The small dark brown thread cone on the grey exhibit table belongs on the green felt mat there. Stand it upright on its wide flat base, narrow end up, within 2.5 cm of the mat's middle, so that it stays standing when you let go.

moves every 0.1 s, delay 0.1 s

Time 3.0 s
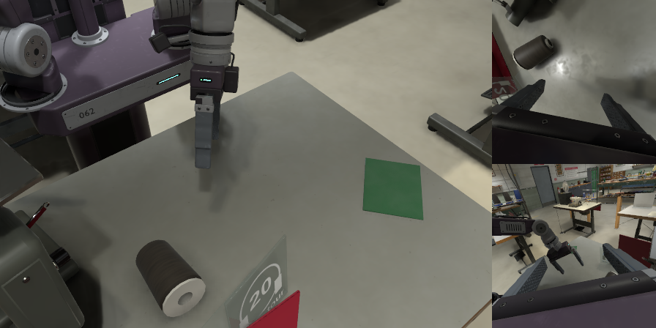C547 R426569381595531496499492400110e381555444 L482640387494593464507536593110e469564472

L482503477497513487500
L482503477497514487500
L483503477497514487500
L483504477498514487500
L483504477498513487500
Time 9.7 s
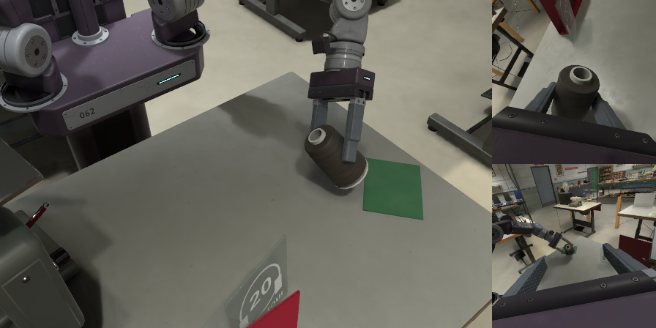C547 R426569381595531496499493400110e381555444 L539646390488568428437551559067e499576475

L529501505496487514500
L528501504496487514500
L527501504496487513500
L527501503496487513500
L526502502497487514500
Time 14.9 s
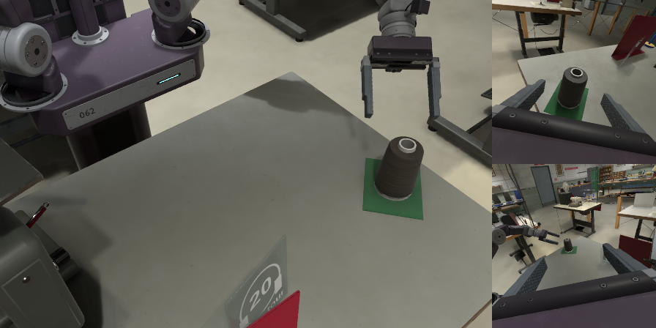C547 R426569382595531497499492400110e381555444 L572639414496549413400500505110e517588489

L500488510
L500496503
hold
L499499500
hold
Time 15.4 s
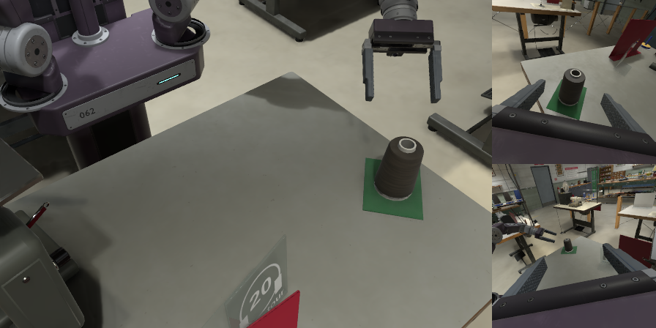C547 R426569381595531496499492400110e381555444 L572635418496549413400500505110e516586492

hold
hold
hold
hold
hold
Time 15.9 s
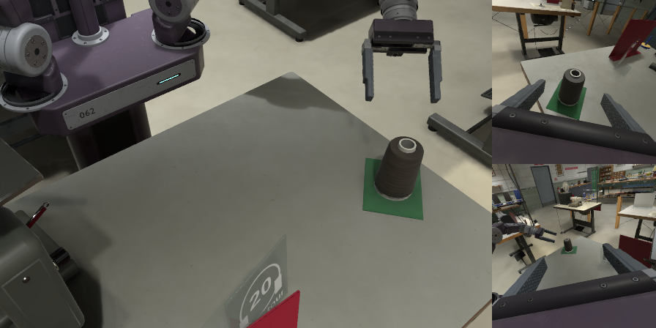C547 R426569382595531496499492400110e381555444 L572635418495549413400500505110e516586492

done
